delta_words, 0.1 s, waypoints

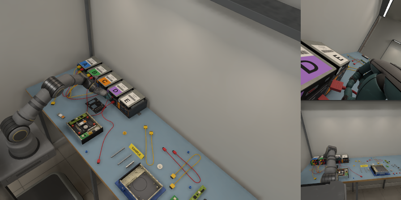R -150 1117 1064, 51 86 3, 69 -39 -60, 0, tips 15 30 91, 17 42 92, 6 37 54. Base. Camera 1203, 7 72 70, 99 -10 0

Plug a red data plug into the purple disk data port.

R left 1 near 1 tipaway 0 open 1t501505498i501496497m500500500 B500499500
